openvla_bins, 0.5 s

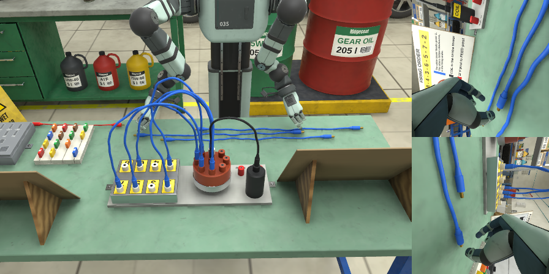R -242 -39 1351, -62 62 49, 0 62 -79, 14, tips 13 20 105, 13 58 106, 5 36 62, -9 34 55. L 343 -50 1341, 52 67 53, 0 -63 78, 14, tips 13 -21 105, 13 -58 106, 6 -37 62, -8 -34 55. Base. Camera 856, -2 -78 -63

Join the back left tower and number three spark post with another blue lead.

128 143 139 132 126 128 45 128 128 128 128 128 128 128 128 128 128 128 128 124 144 138 128 128 128 19 128 122 127 128 134 127 128 128 128 128 128 128 128 128 128
